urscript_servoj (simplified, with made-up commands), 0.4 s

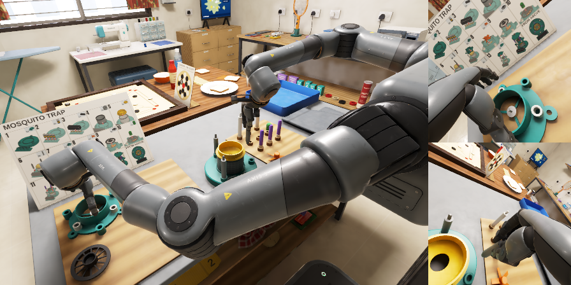R joints 93 32 -81 94 -119 97 -69, 514 41 171, 1 0 -100, 86 -51 1, 9, tips 17 33 124, 24 58 125, 6 58 125, -13 42 57. L joints 26 65 -15 63 74 -55 -14, 617 600 78, -1 0 -100, -100 2 1, 96, tips 17 23 117, 30 -116 118, 6 -117 119, -19 -117 115. Torso joints 603. Base. Camera -22 574 598, 68 -48 -55, -60 -80 -4
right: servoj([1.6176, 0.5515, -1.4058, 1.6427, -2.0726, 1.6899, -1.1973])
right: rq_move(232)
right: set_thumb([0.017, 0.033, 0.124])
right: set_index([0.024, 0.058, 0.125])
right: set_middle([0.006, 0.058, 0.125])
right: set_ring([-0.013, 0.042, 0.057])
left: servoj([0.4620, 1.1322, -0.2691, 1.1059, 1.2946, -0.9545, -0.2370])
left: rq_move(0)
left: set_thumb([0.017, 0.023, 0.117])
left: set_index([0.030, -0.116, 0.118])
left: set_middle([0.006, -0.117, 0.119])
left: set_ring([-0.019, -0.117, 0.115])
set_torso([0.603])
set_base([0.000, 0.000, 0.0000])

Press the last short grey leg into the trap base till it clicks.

right: servoj([1.5906, 0.4629, -1.4471, 1.6982, -2.1005, 1.7184, -1.0584])
right: rq_move(255)
right: set_thumb([0.019, 0.049, 0.119])
right: set_index([0.024, 0.051, 0.122])
right: set_middle([0.006, 0.051, 0.122])
left: servoj([0.4626, 1.1323, -0.2685, 1.1031, 1.2960, -0.9547, -0.2402])
left: set_thumb([0.017, 0.023, 0.116])
left: set_middle([0.006, -0.117, 0.118])
left: set_ring([-0.019, -0.116, 0.115])
set_base([0.000, 0.000, -0.0003])
